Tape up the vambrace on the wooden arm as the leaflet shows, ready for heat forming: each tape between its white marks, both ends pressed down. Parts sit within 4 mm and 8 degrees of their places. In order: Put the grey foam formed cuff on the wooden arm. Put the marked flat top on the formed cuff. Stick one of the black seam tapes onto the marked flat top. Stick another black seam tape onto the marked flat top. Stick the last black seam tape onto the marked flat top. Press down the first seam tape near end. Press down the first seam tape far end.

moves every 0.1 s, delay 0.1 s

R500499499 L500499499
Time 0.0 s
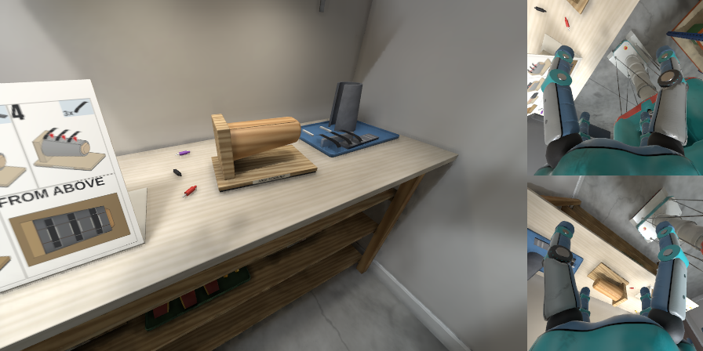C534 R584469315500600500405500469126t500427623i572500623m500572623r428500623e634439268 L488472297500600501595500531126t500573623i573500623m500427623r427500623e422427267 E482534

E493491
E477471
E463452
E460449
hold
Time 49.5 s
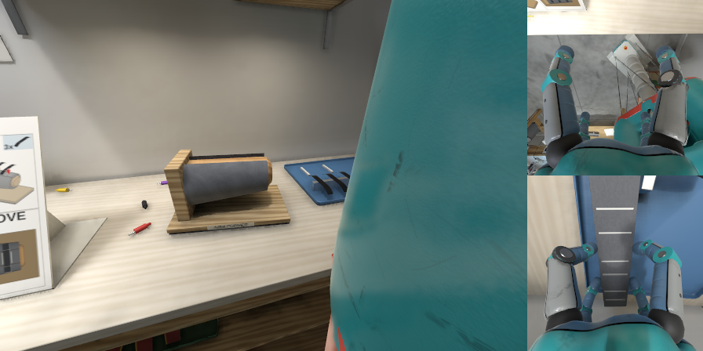C526 R599562388500600500540500592066t500460624i540500623m500540624r460500624e612489319 L445475273499600501551500586126t500573623i573500623m500427623r427500623e415430207 E441527

R491479498500501500500m500499499
R475478493500502500500e503492499
R457482487500503500500t500501499i499500499r501500499e502496498
R447483484500503500500
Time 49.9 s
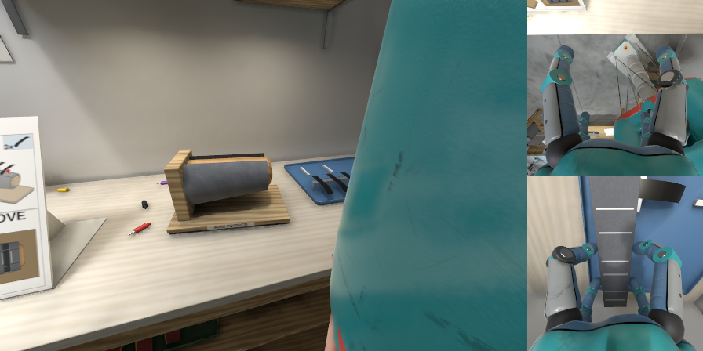C526 R591554386500600500542500591066t500460624i540500624m500540623r460500624e613486319 L445475273499600500551500586126t500573623i573500623m500427623r427500623e415430207 E441527

R445482484500503500500
R444482484500503501500
R444481484499503501500t500501500
R444479484499503501500
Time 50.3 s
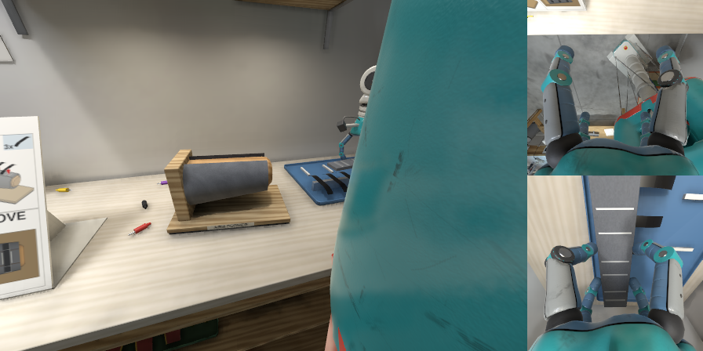C526 R567547379499600501546500589066t500461623i539500623m500540623r461500623e612484321 L445475273499600501551500586126t500573623i573500623m500427623r427500623e415430207 E441527

R445479485500504501500i499500500
R446478485500504501500
R446477484499503501500m500498500r501500500
R445476484499503501500i499500501
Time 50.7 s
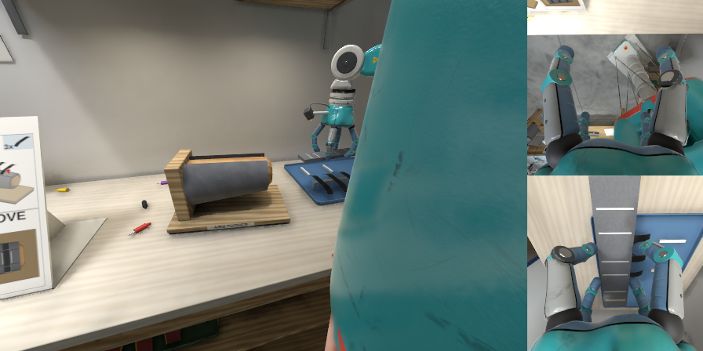C526 R543538373499600500551500586066t500461623i539500623m500540623r461500623e605481331 L445475273499600501551500586126t500573623i573500623m500427623r427500623e415430207 E441527

R445477484500503501500r501500501
R444479484500503501500
R446482484499503501500
R456486487499503501500t500502500
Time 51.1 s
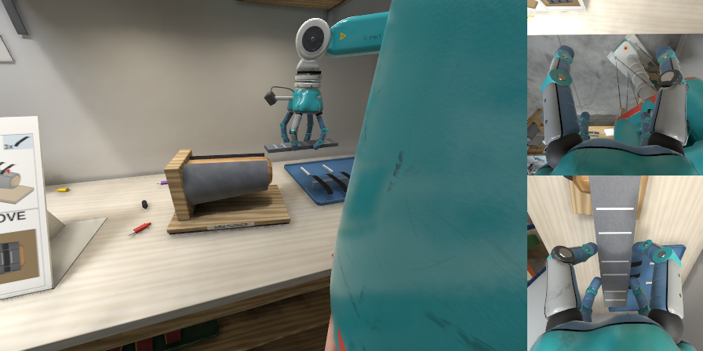C526 R519530366498600500554501584066t500461623i539500624m500539623r461500624e592472344 L445475273499600501551500586126t500573623i573500623m500427623r427500623e415430207 E441527

R468490491500502501500e471481514
R474493493500502501500e479509512
R474494493i499500499e479531513
R466494490500502501500r501500499e473541514
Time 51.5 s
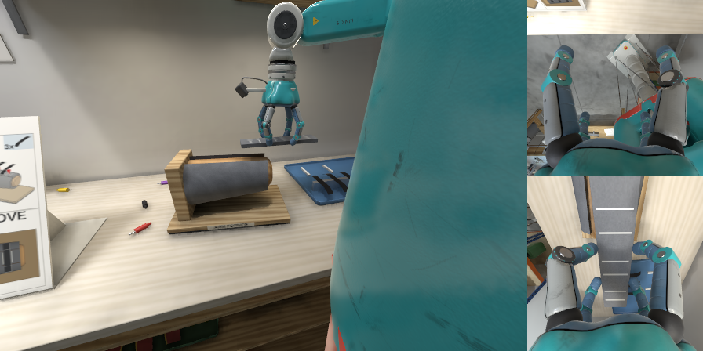C526 R505526362498600500557501582065t500461623i539500624m500539623r461500624e579465351 L445475273499600501551500586126t500573623i573500623m500427623r427500623e415430207 E441527

R456494488500502501500t500501500
R450495486500502501500
R449494485500503501500
R457500486e453518506
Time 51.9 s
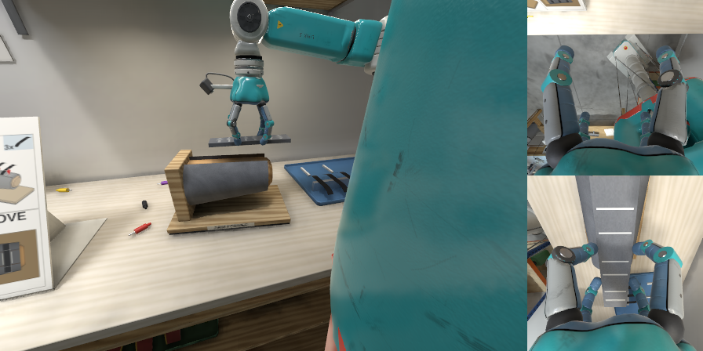C526 R486525357497600500560502580065t500461623i539500623m500539623r461500623e563481357 L445476273499600501551500586126t500573623i573500623m500427623r427500623e415430207 E441527

R475509492e473511502
R491513497e492507500
R499508499i499500500m500498500
hold
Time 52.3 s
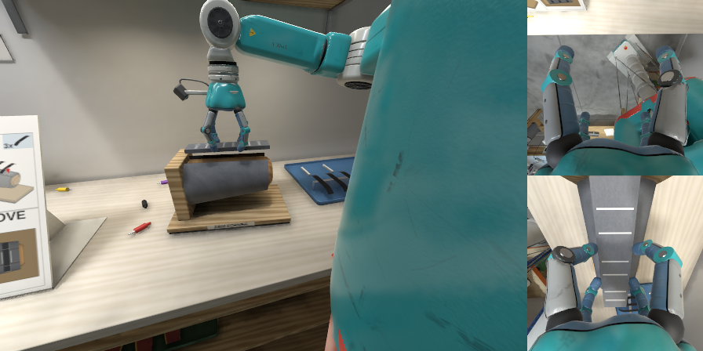C526 R477528354497600500561502579065t500461623i539500623m500539623r461500623e549486359 L445475273499600500551500586126t500573623i573500623m500427623r427500623e415430207 E441527

hold
hold
hold
hold
